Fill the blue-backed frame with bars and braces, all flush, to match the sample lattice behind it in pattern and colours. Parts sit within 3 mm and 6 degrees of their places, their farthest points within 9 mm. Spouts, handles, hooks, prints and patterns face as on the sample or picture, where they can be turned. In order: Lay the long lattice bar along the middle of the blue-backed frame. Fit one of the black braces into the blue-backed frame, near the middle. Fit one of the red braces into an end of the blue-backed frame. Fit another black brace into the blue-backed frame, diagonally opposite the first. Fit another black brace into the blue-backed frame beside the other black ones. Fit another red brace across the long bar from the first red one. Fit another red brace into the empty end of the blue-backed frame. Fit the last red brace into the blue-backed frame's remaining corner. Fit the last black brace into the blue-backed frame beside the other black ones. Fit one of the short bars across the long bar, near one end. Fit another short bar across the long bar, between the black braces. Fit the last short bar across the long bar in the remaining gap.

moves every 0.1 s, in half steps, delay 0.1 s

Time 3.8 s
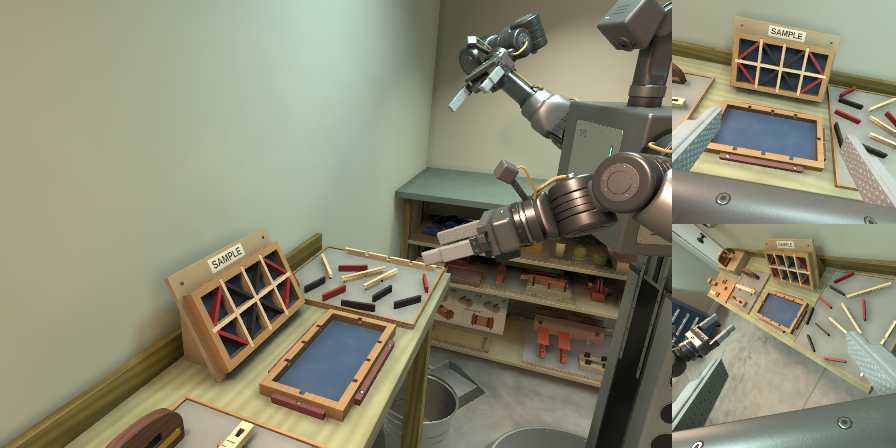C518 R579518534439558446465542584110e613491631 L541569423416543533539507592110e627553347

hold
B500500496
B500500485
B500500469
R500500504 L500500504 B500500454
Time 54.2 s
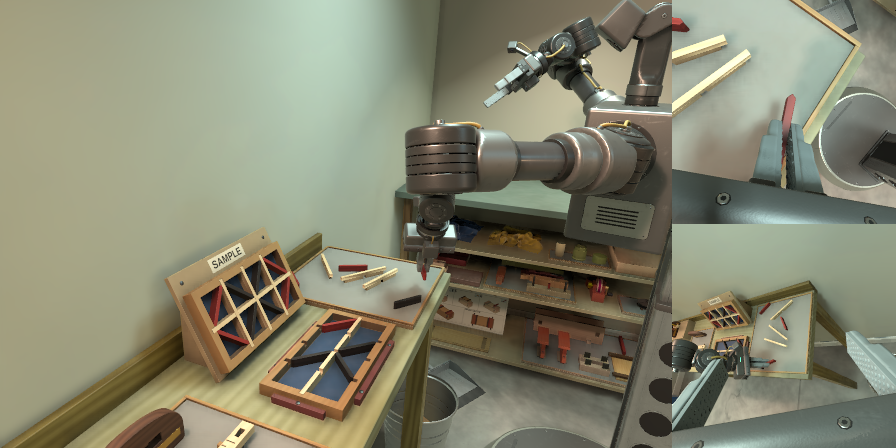C518 R607518577420558482509542590110e683491645 L552613498500590544600500499006e542533410

L440502414500480500500e560516411
L438504409500478500500e565518414
L437502411500478500500
L437502411500478500500
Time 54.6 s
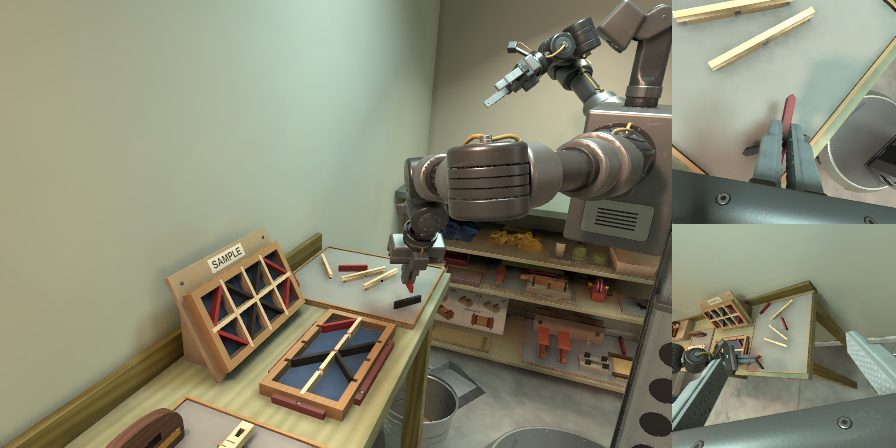C518 R607518577420558482509542590110e683491645 L541614483495590544599500512006e555536392

L437504411498480499500
L439506412497480501500
L441508417499480502500
L451518429499482502500
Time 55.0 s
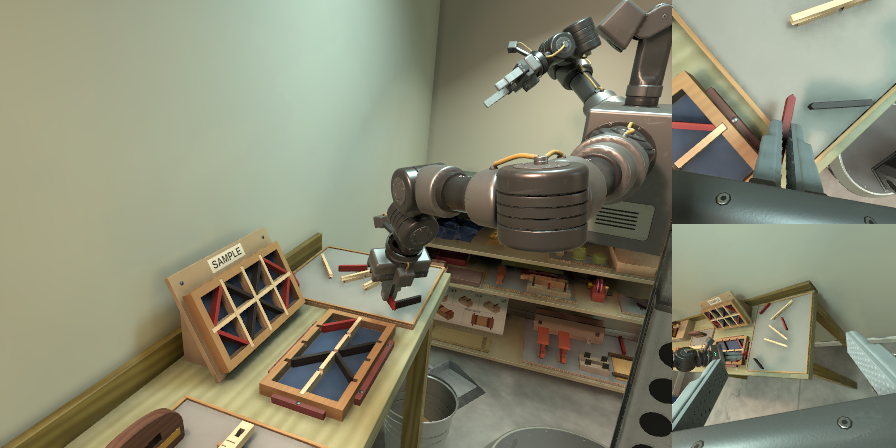C518 R607518577420558482510542590110e683491645 L526615462488590542596500528006e566540382

L461526445500486500500
L472526462500490500500
L482520478
L494510490499498502500
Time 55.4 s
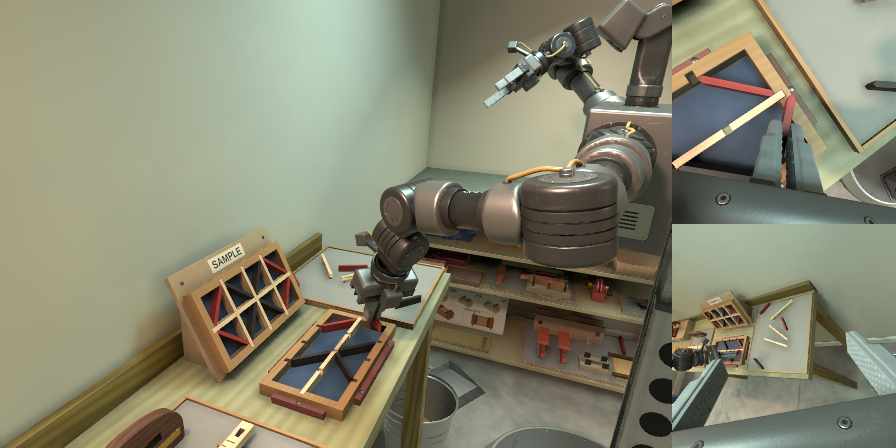C518 R607518577420558482510542590110e683491645 L520619454485590542594500535006e569541379

hold
hold
hold
hold
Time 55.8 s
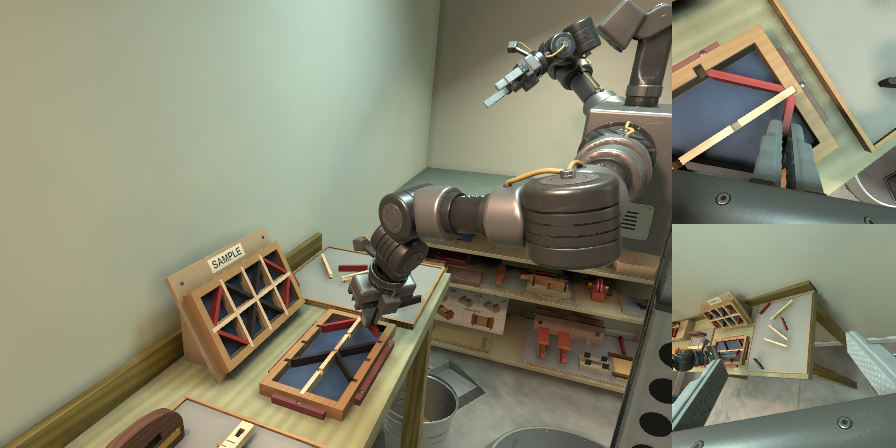C518 R607518577420558482510542590110e683491645 L520620453484590541594500535006e569541379

L498504499
L500508500
L500514500
L500520500
L500522500
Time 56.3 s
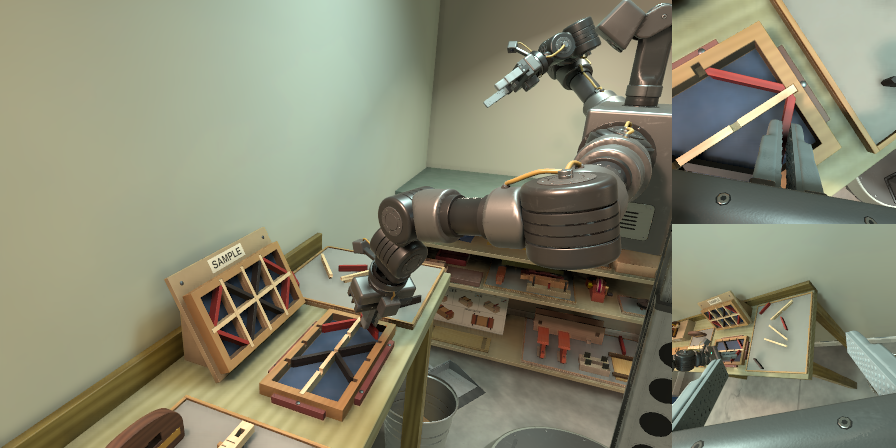C518 R607518577420558482510542590110e683491645 L520622453484590541594500535006e569541380

L500526500
L500526500
L500522500
hold
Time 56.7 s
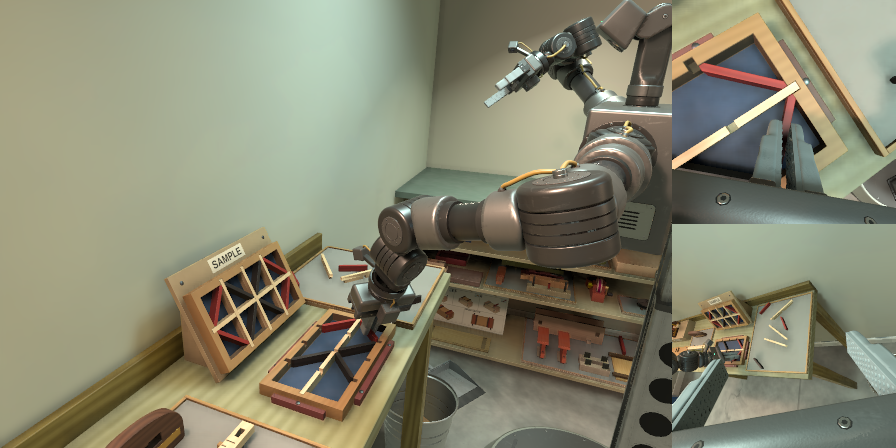C518 R607518577420558482509542590110e683491645 L520625453484590541594501535006e568541380

hold
hold
L501512498499500497500
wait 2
L501508498
L501502498498500499516
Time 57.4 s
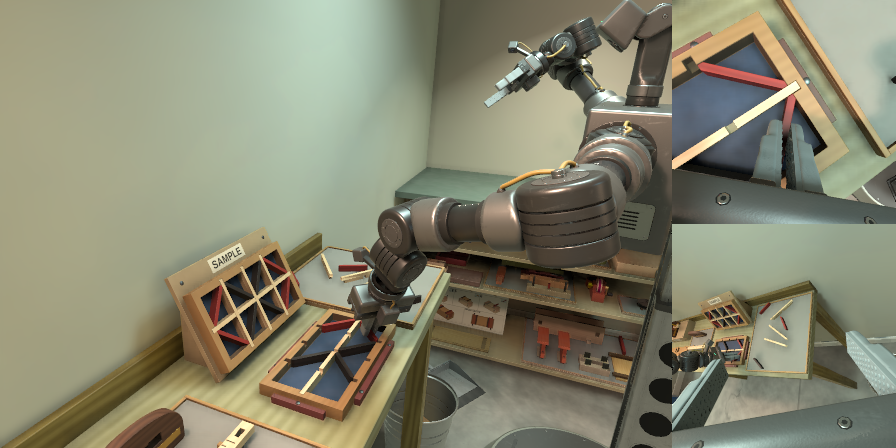C518 R607518577420558482510542590110e683491645 L520625453484589542594500535006e568542380

hold
hold
hold
L499496502
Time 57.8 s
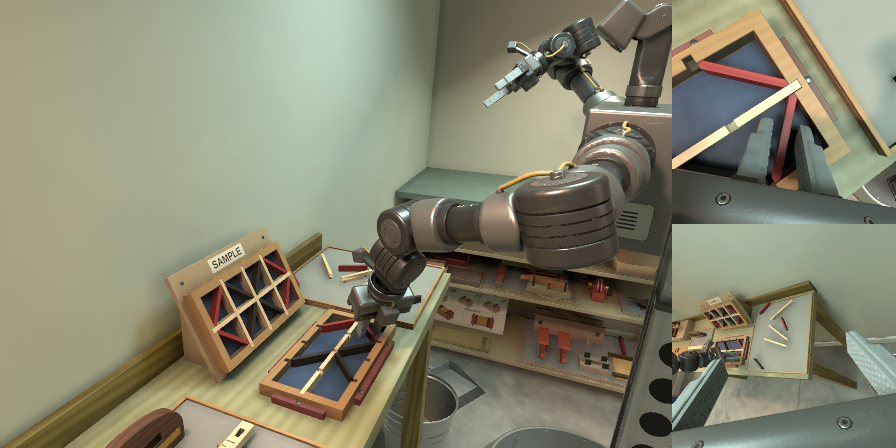C518 R607518577420558482510542590110e683491645 L520626453484590541594500535022e568542380

L499490502
L499482502
L501468503500498500500
L500456509500496500500
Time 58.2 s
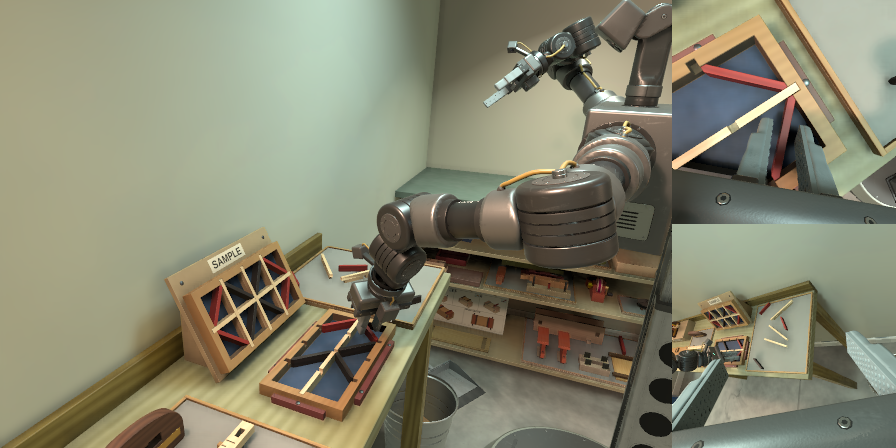C518 R607518577420558482510542590110e683491645 L519622453484590541593500536022e569541380

L499458520500490500500
L498470535500484500500
L494484553502476501500
L492494565502468501500
